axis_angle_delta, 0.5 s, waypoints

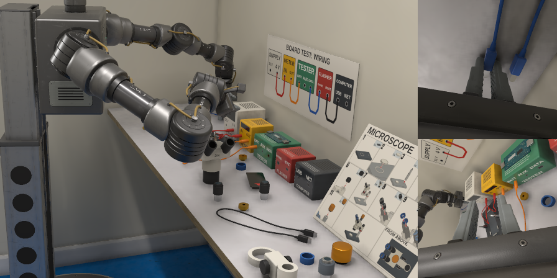R 534 -31 242, 56 74 -38, 29 -60 -75, 29. L 599 596 15, 0 0 -100, 95 30 0, 12. Base. Camera 212 -1823 716, 13 94 -31, 99 -13 3

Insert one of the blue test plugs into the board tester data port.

right position: -2.4 4.4 5.8; rotation: -0.02 0.55 0.83 18.6
left position: -2.9 -4.9 9.7; rotation: -0.24 -0.08 0.97 27.5; gripper: 0.0
base: 0.0 0.0 0.0
